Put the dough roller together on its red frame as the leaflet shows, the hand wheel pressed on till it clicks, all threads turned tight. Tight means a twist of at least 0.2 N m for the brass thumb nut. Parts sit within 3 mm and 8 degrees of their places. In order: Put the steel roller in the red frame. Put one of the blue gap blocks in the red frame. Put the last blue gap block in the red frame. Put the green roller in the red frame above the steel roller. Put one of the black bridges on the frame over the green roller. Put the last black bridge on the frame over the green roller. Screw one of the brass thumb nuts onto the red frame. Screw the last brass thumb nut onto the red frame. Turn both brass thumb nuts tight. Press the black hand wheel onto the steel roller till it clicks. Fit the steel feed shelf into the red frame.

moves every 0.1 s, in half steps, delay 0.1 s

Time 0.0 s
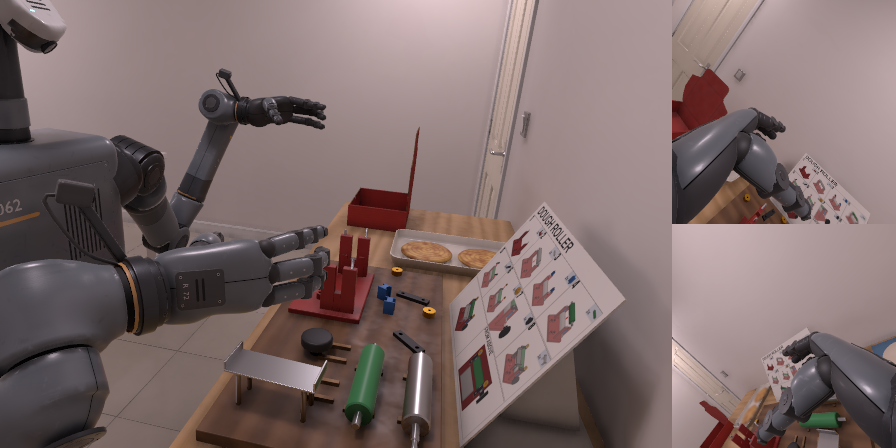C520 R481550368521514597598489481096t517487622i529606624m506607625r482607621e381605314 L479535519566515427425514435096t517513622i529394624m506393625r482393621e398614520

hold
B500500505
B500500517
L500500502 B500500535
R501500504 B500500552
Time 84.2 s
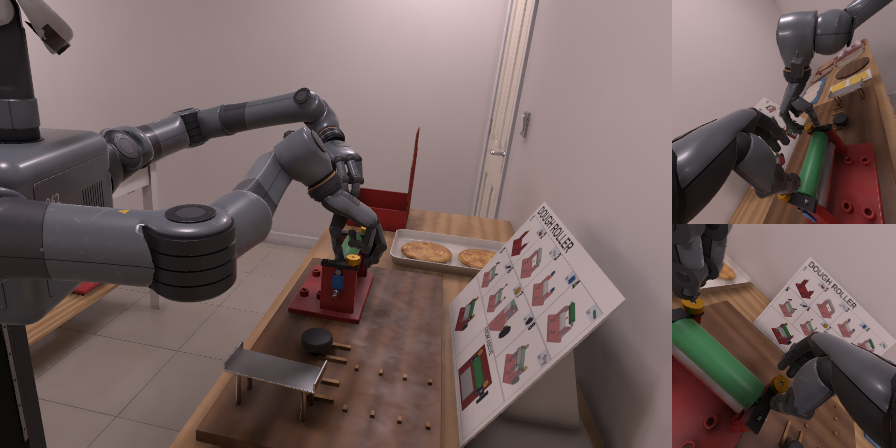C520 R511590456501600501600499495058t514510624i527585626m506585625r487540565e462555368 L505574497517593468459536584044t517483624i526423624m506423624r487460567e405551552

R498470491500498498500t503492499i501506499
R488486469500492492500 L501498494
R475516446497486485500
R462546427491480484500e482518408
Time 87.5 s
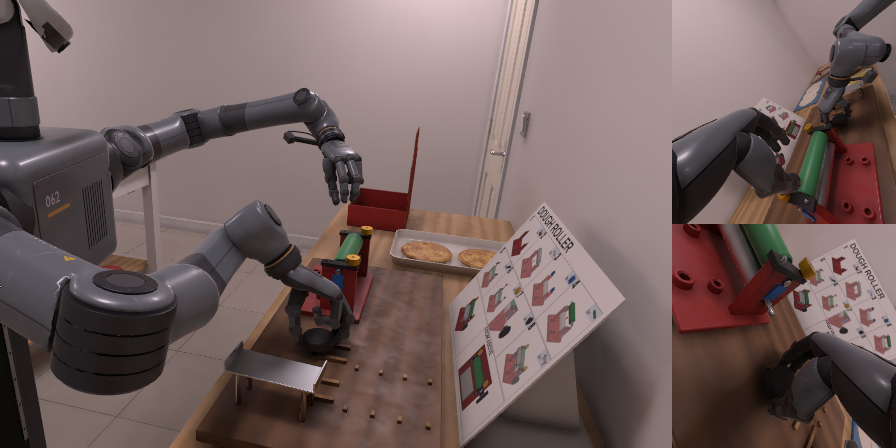C520 R496616426507597478596499527047t516516623i526579625m506579624r487540563e453562339 L505574496516593468459536584044t517483624i526423624m506423624r487460567e405552552

R502490500503504505500t508553476r500500497
R504480501510510512500r500500497
R507478504520522523500
R509484508528534532500r500501497
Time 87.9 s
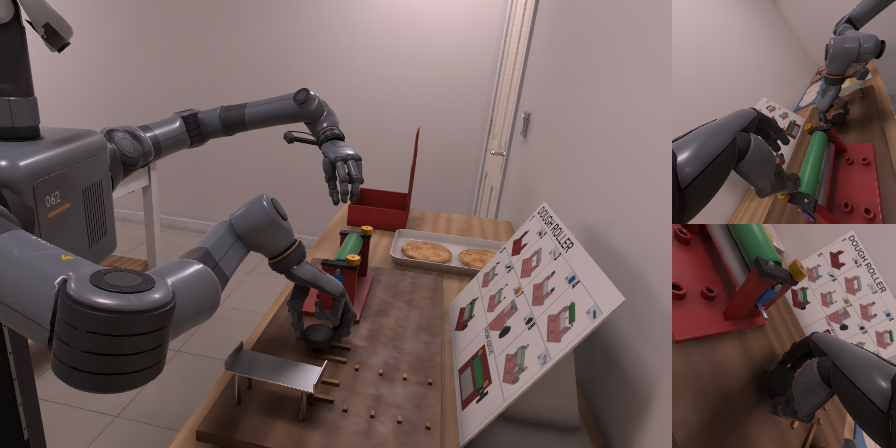C520 R497613426500598483597504522046t514516623i526579625m506580625r487540560e453562339 L505574496516593468459536584044t517483624i526423624m506423624r487460567e405552552

R510490510535540536500e497508495
R512492509540542535500
R511492506542542533500t510553476r500501499
R509494506545542530500
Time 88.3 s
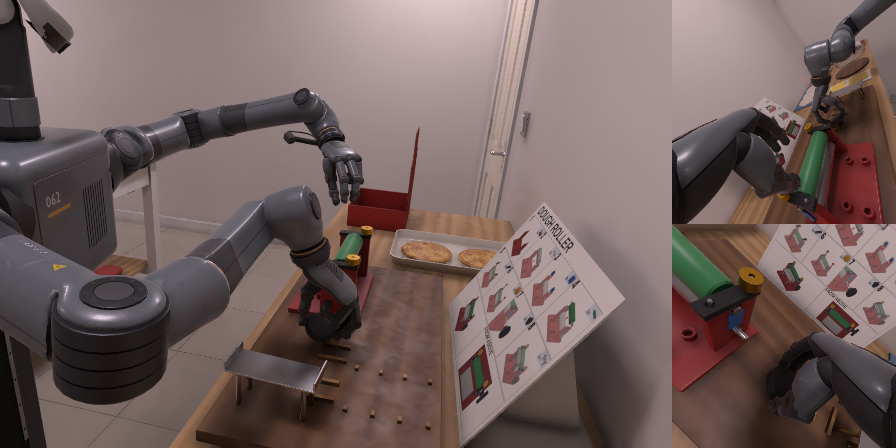C520 R498611429470594518595531495046t515516623i526579625m506580625r487542557e452565337 L505574496516593468459536584044t517483624i526423624m506423624r487460567e405552552

R507498506548542526500
R507500508550540525500
R507500508551542521500
R504500509552542517500
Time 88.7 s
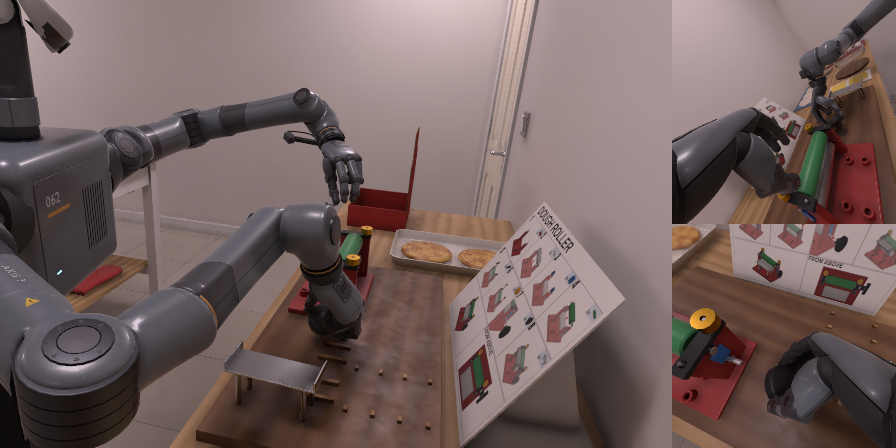C520 R499610432465576555585551484046t517516624i526579625m506579625r487542557e448571333 L505574496516593468459536584044t517483624i526423624m506423624r487460567e405552552

R502500509552542513500
R500500510553542509500
R499502512554542505500
R501504513553540503500
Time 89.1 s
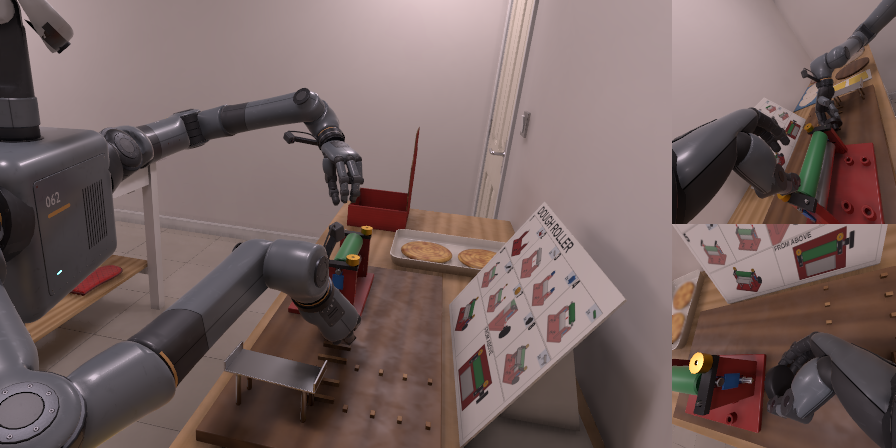C520 R501608436485539591572567483046t517516624i526579625m506579625r487542557e435586324 L505574496516593468459536584044t517483624i526423624m506423624r487460567e405552552

R501502515543532499500
R499504514531524498500
R498500508517512497500e479528504
R500500502506504499500e494506499
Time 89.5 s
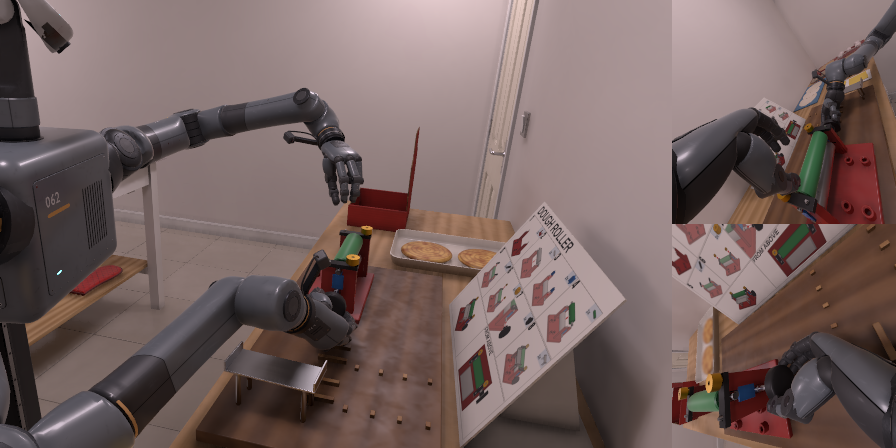C520 R501608438502517599570571487046t517516624i526579625m506579625r487542557e427596324 L505574496516593468459536584044t517483624i526423624m506423624r487460567e405552552

hold
hold
R501498504
R500498508
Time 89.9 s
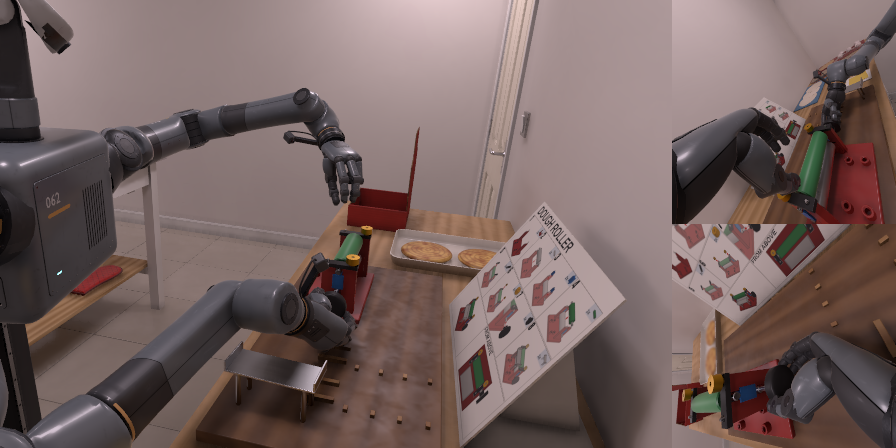C520 R502608438502516599570570487046t517516624i526579625m506579625r487542557e426597324 L505574496516593468459536584044t517483624i526423624m506423624r487460567e405552552

R501498513
R501498513
R501500513
R501500513
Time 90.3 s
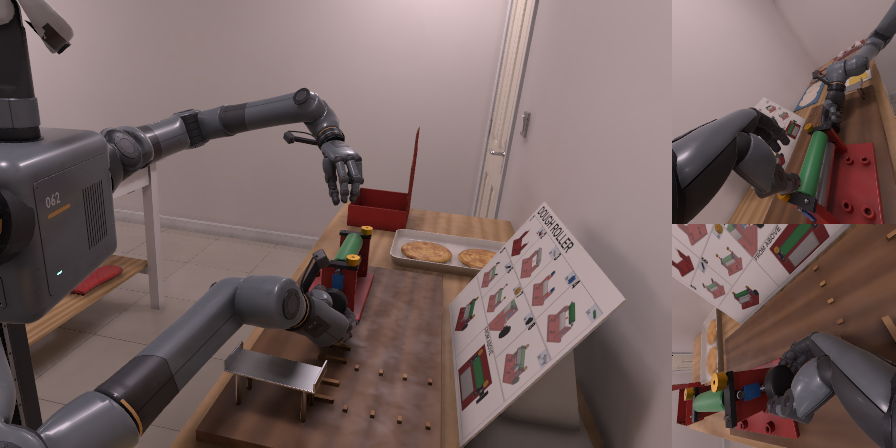C520 R502607441502516599570570487046t517516624i526579625m506579625r487542557e428598327 L505574496516593468459536584044t517483624i526423624m506423624r487460567e405552552

R502500509
hold
hold
hold
R501500504502500498500
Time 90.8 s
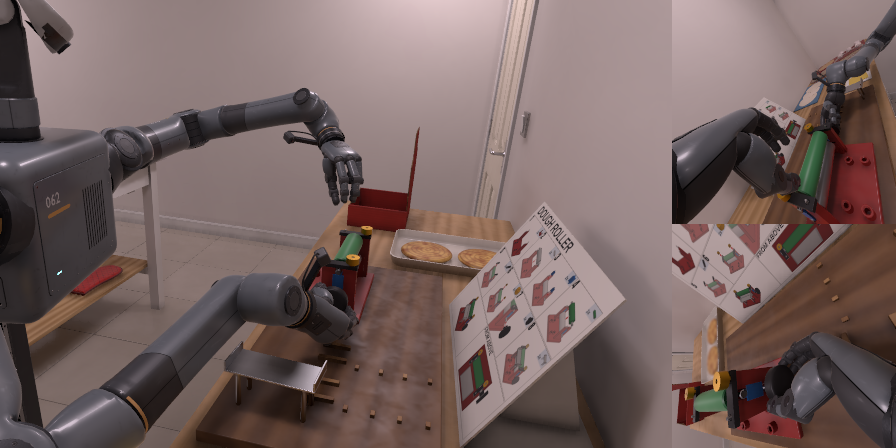C520 R502607443502516599570570487046t517516624i526579625m506579625r487542557e429598327 L505574496516593468459536584044t517483624i526423624m506423624r487460567e405552552

R502502509504500499500
R503500515
R504500521
R505500526
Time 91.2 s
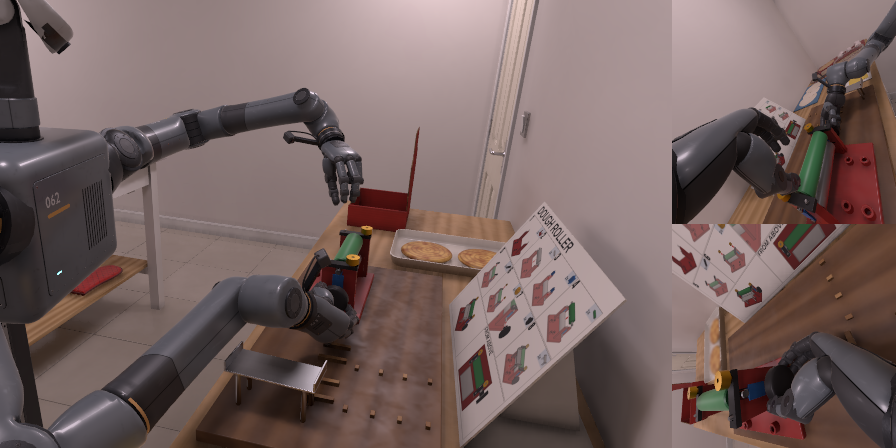C520 R503607444502514599570570488046t517516624i526579625m506579625r487542557e429599329 L505574496516593468459536584044t517483624i526423624m506423624r487460567e405552552

R505500536
R507500542t507554476i498471492r500501500
R506498550 L501504513
R506498550
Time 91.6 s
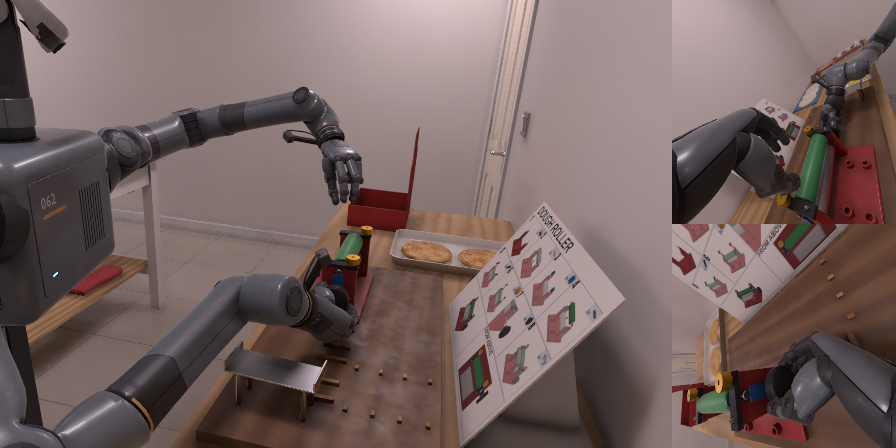C520 R503607445504514599570570487046t515514623i526577624m506577624r486542556e430600331 L505573494517593468459536584044t517483624i526423624m506423624r487460567e406552552

L505506517498498502500
R500500531
R491500506
R488498489e488492479
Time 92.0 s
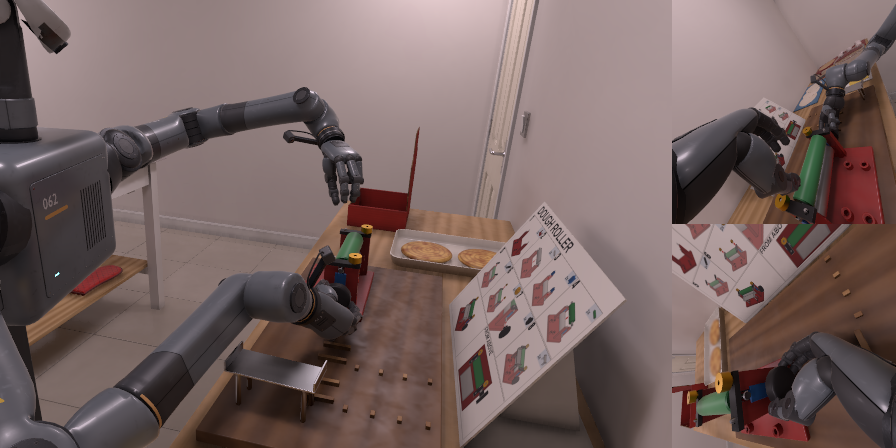C520 R504607447503514599570571488046t514514623i526577624m506578624r486543557e431601332 L505574496516593468458536583044t517483624i526423624m506423624r487460567e405552552

R488498479e485488474 L498500500
R488500477e486492479 L499498494500502500500
R490500481502500500500e489496485 L498496489
R492500480 L499496487
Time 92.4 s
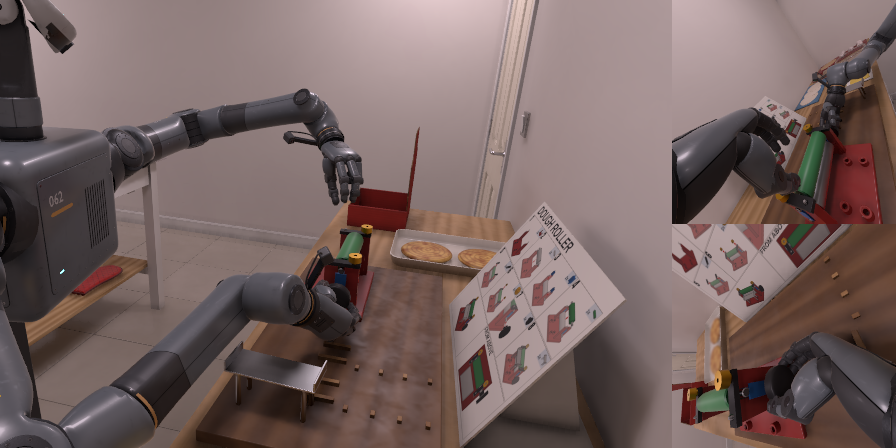C520 R503607446502514599570570488046t517516623i526579625m506579625r486543557e430599330 L505574498516593467458536583044t517483624i526423624m506423624r487460567e404552553

L498496489
R492498482 L498496491502502498500
R496498497 L498500500
R502500509 L498502508500500500500
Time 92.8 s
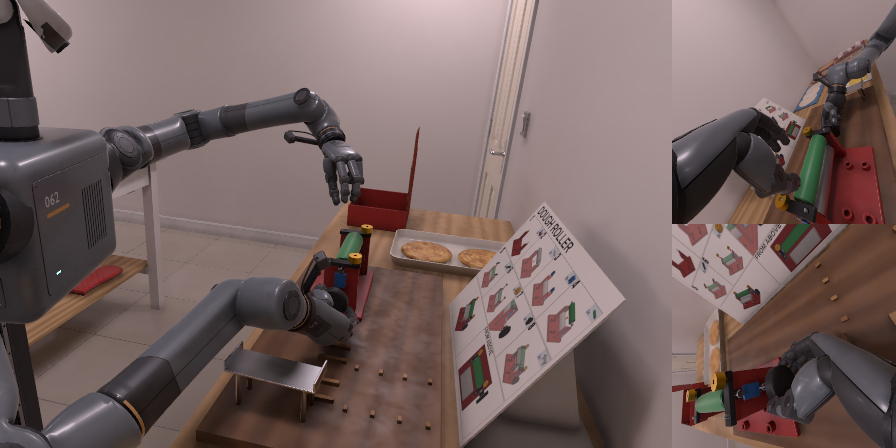C520 R502607442503513599570570488046t516516623i526579625m506579625r486543557e428599327 L505573495516593468459536584044t517483624i526423624m506423624r487460567e406552552

R501500513 L498500510498498500500
hold
hold
L500500502
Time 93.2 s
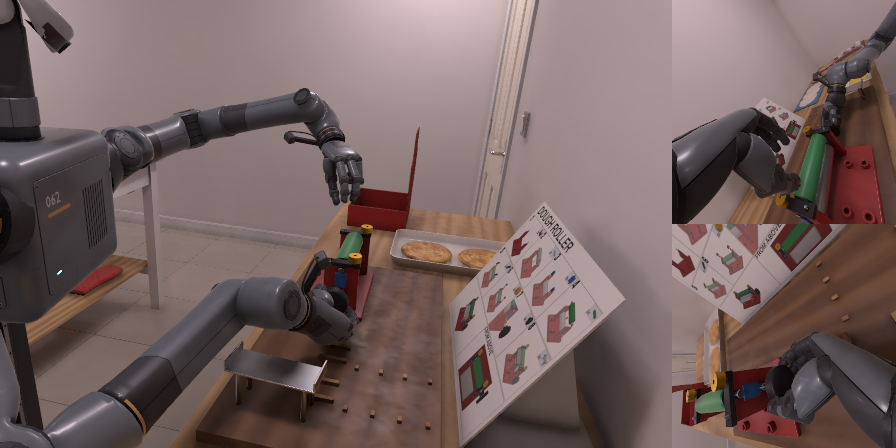C520 R502607443503513599570571488046t515516623i526579625m506579625r486543557e428599328 L505574496517593467459536584044t517483624i526423624m506423624r487460567e405552552

L501494504500498502500t500496500i500503500m500504500
L502468509496492507500t500495500i500504500m500505500
L505452517491484512500t500495500i500504500m500505500
L508470530481474521500t500496500i500504500m500505500
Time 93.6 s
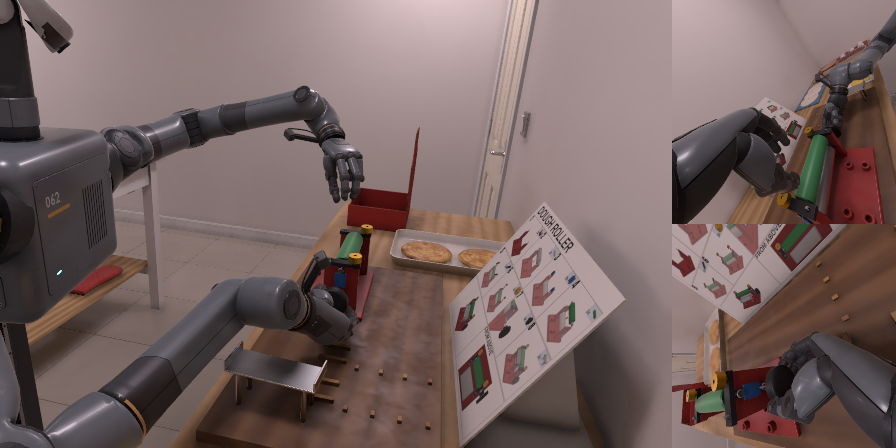C520 R502607443503514599570571488046t515516623i526578625m506579625r486543557e428599328 L505569497515593466454537581037t517479624i526426624m506427624r487460567e405550552

L512498541474464525500t500496500i500504500m500505500
L511526545470460526500t500496500i500504500m500505500
R499498504 L511548543468460524500t500496500i500504500m500505500e462484504
L510572541467462520500t500496500i500504500m500505500e464494505
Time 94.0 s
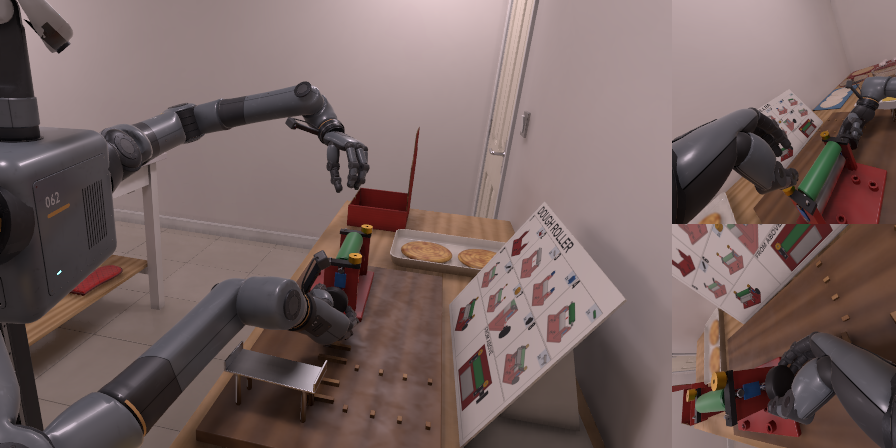C520 R502607443503514599570571488046t515516623i526578625m506579625r486543557e428599328 L507569504510588454432539561028t517475624i526430624m506432624r487460567e401548553

R499498504500498500500 L508588539466462515500t500496500i500504500m500505500e472516506
R502498502 L506598532471468510500t500496500i500504500m500505500e472548508
R504496501500498500500t509554476 L503602523476474507500t500495500i500504500m500505500e480576510
R504498501 L503604515483480505500t500495500i500504500m500505500e483594503
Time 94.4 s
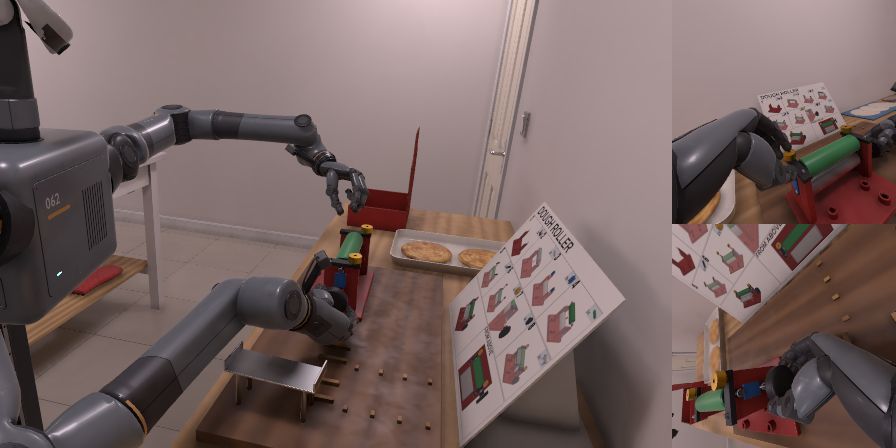C520 R503607443502514599570571489046t515516623i526578625m506579625r486543557e429598328 L509589512516575436413542528016t517470624i525435624m506439625r487460567e394557555

R504498501500498500500 L500602508487486501500t500495500i500504500m500505500e484596497
L500586502494492501500t500495500i500504500m500505500e493574492
R501500504 L499564496t500495500i500504500m500505500e497546493
R501500506 L499530487500500500500t500495500i500504500m500504500e503518496
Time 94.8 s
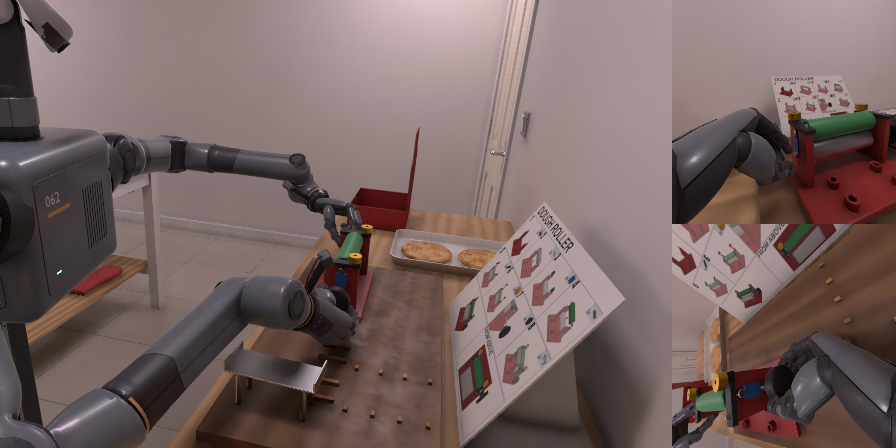C520 R503607443501514599570571489046t516516623i526579625m506579625r486543557e429598327 L509608513520570432411542517006t517465624i525440624m506445625r487460567e392571554

R502500509 L495510483t500495500i500504500
R502500511 L495500483t500496500i500504500
L497502487i500504500
R500498502 L498500491t500498499i500502500m500501499
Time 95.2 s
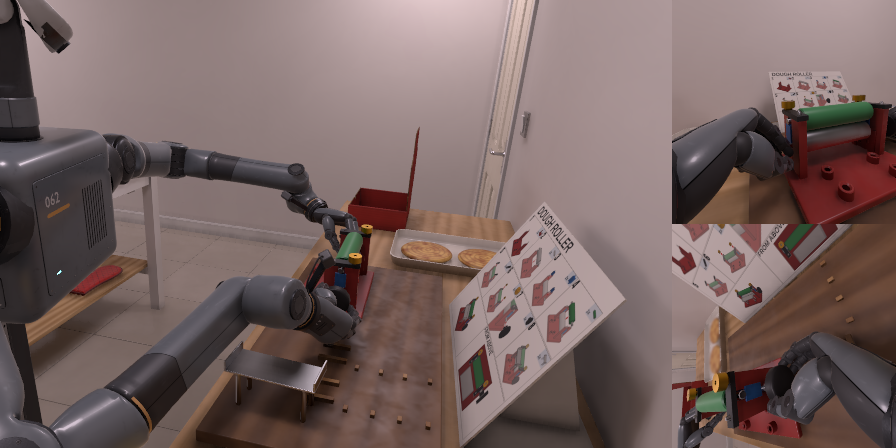C520 R503607444501514599570571489046t516516623i526579625m506579625r486543557e430598329 L509612510520570432411542517000t517459624i524445625m506448625r487460567e392573554

Lt501489496i500504498m500505497r500500499
R500498498500500498500 L499498494t503478491i499510496m500510495r500500497
hold
R498498498 Lt502488496i500505498m500505498r500500497
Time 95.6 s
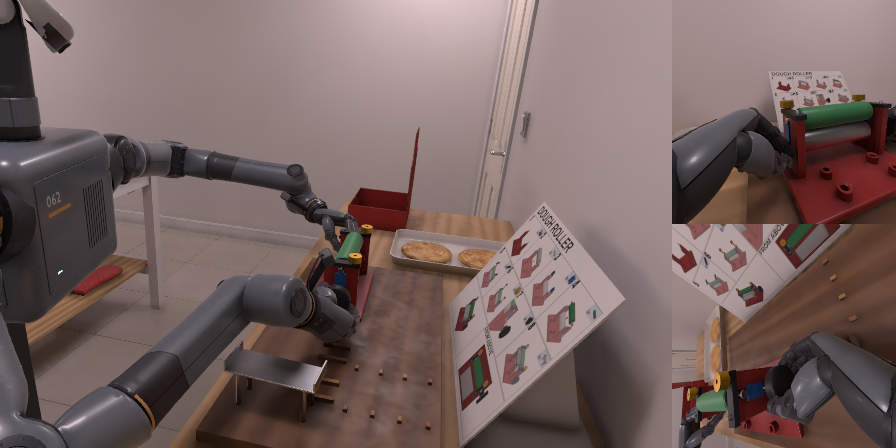C520 R504607444501514599570570489046t516516623i526579625m506579625r486543557e430598329 L509612509520570432411542517000t517456623i524447624m506450624r487460565e391573554

R500498498 Lt500498499i500500499m500501500r500500497
R502498502 Lt500499499i500499500m500499500r500500497
R504498509 L497498493r500500497
R503498517 Lr500499498
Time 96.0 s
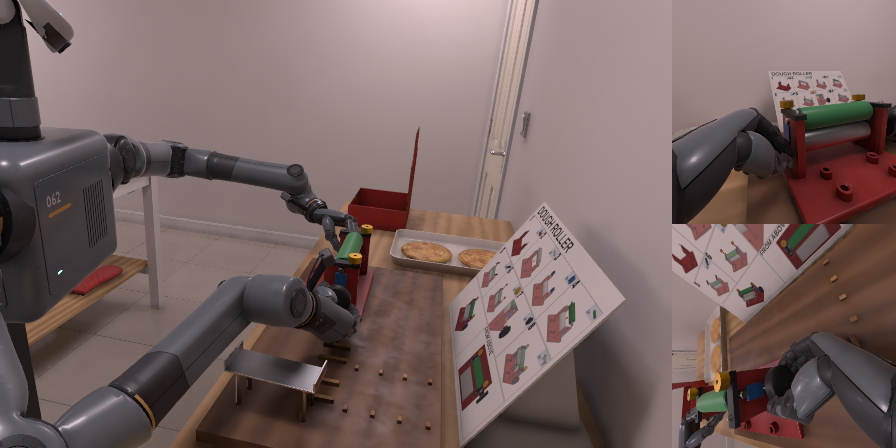C520 R504607445501514599570570489046t516516623i526579625m506579625r486543557e430598329 L509612509520570432411542517000t517457623i524446624m506450624r487460561e392573554

R504498521 L498498491r500499500
R503498523 L498498489m500501500
R503498533 L497500487
R504498540t508554476
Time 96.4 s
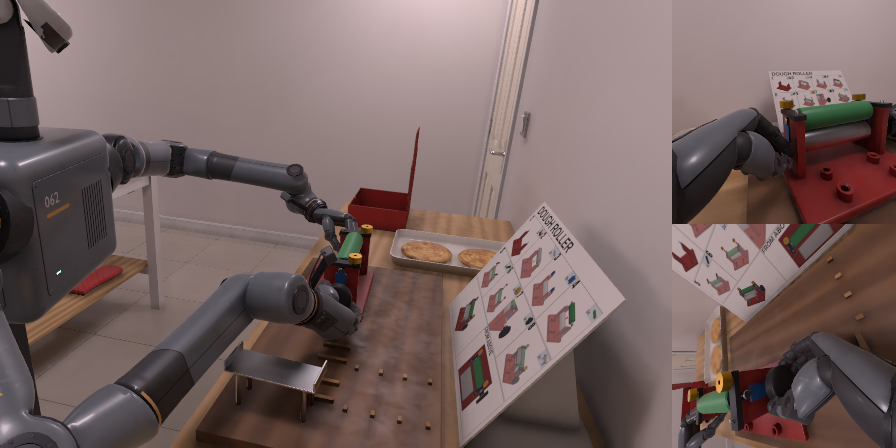C520 R505607446502514599570570489046t515515623i526578624m506578624r486543557e432600332 L509612509521571433411542516000t516458623i524447624m506449624r487459560e392572554

R505498544 L495500485
R505498546 L495500485
R501496543502496498500 L495500487
R501496543 Lt500497499m500501499
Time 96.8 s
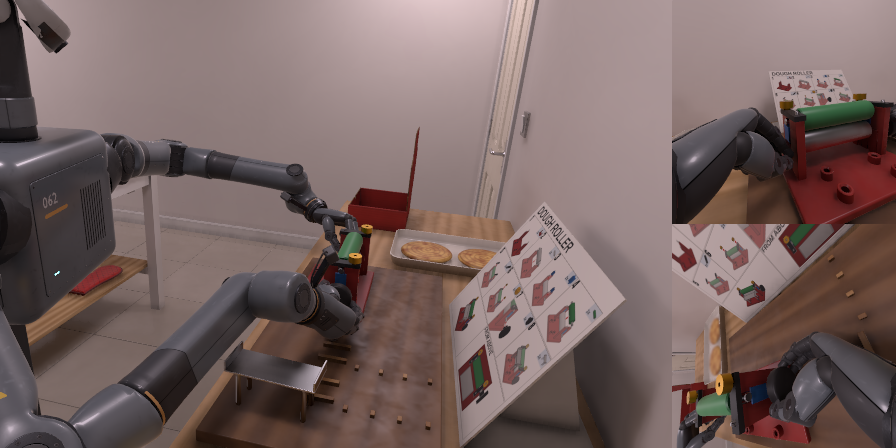C520 R505607447502515599570571488046t511513623i526575624m506576623r486543557e432600333 L509612509521571433411542516000t516458623i524447623m506449624r487459561e392572554

hold
R499496543 Lr500500501
Lm500501500
R498496538
R496496530 L496500489
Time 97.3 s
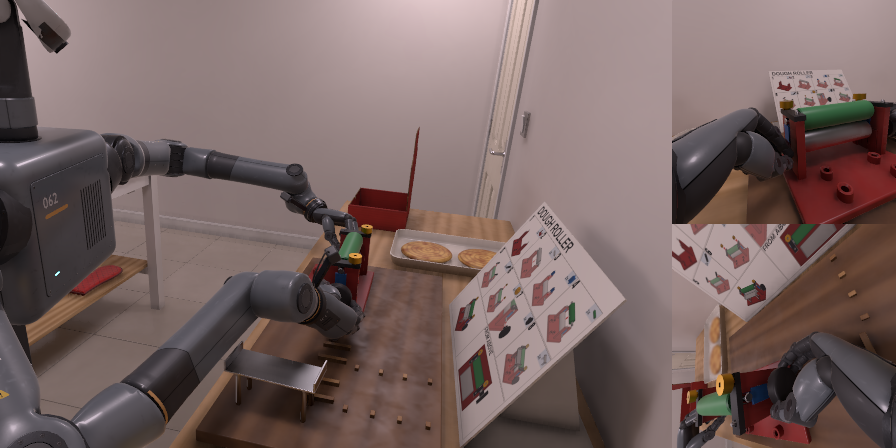C520 R505607447501515599570571489046t510512623i526574624m506576623r486543557e433599333 L509612509521571433410542516000t516458623i524447624m506449624r487459561e391572554

R492496519 L496500491
R492496509 L497500493
R492496500 L497500495
R493496494e496494489 L499500496
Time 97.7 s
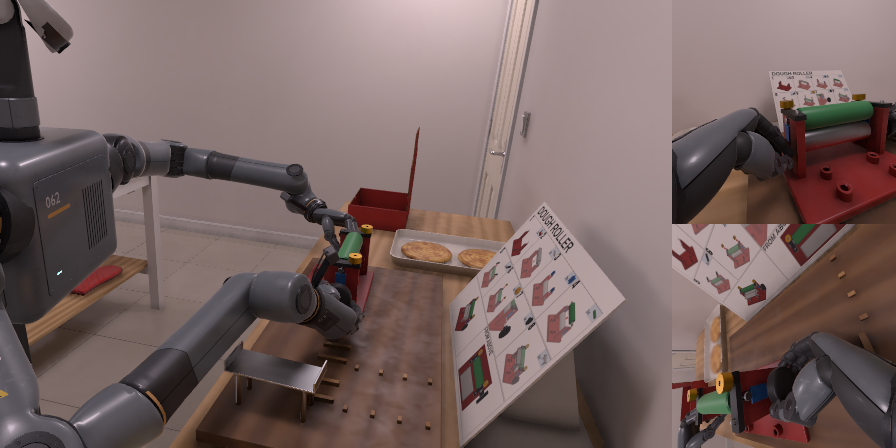C520 R505607447501514599570570489046t512513623i526575624m506577623r486543557e432599332 L508612509520571432410541516000t516458623i524445624m506450624r487458561e391573554

R494496491502500500500e496492489
R494498489 L501498496
R494498489 L501496496i500501500
R496498489t508555477i498472492
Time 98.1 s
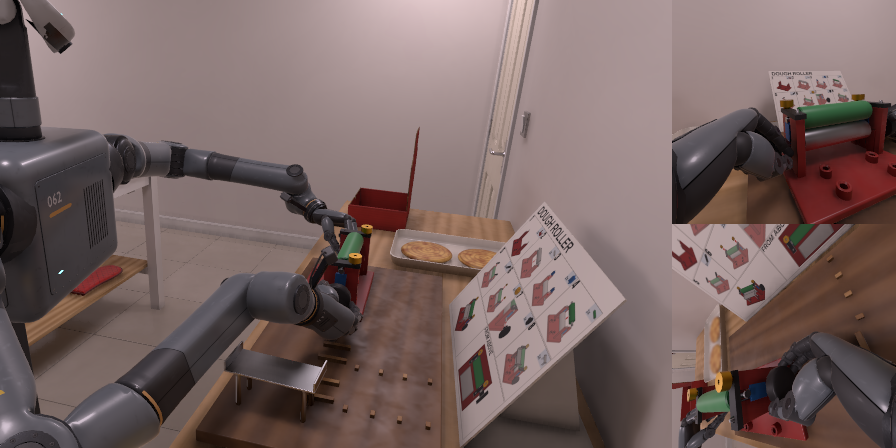C520 R504607446501514599570571489046t514514623i526577624m506578624r486543557e431599330 L508612509520570432411541517000t517458623i524445624m506450624r487458561e391573554

L499498496
hold
hold
R497498493t504538489i499481496m500481494 L501490516t500498499
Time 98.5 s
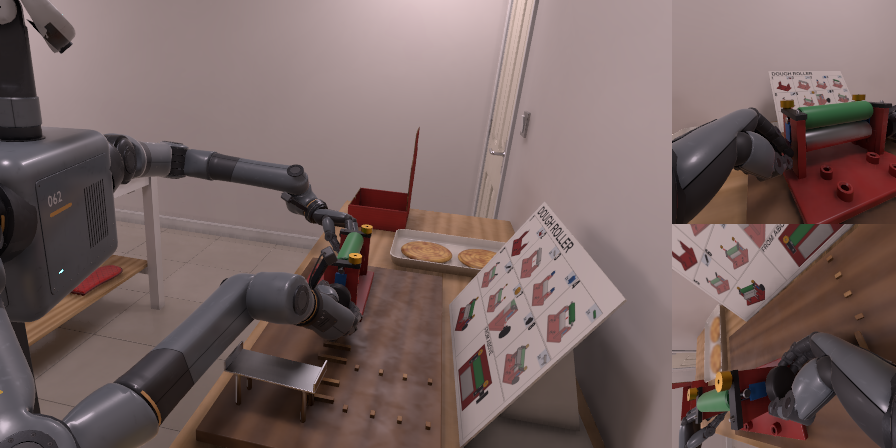C520 R504607446501514599570571489046t514514623i526577625m506578624r486543557e431599330 L509612509520570432411542517000t517458623i524446624m506450624r487458561e391573554

R497498495t501509499i500495499m500495499 L505480536t500503500i500497500m500496500r500501501
R497496495t500499500i500501500m500501500 L504458531t500511500i501492500m500489500r500501504
R498494491t500499500i500501500m500501500 L499434514502500502500t499514500i501490500m500486500r500501505e497472505
R493494476t500499500i500501500m500501500 L496406489506498509500
